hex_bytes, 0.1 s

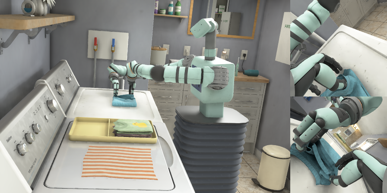R -148 508 1908, 5 94 -34, 14 -34 -93, 26, tips 13 20 104, 17 59 106, 3 59 105. L -46 507 1922, 2 99 -14, 14 -14 -98, 26, tips 13 -20 104, 18 -58 105, 3 -59 105. Base. Camera 529, 2 26 97, 100 -8 0

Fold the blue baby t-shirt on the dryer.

7F881A7AF83D806802AD58008008008008008008008008008038017B583D806801AB9800800800800800800800800800800800800
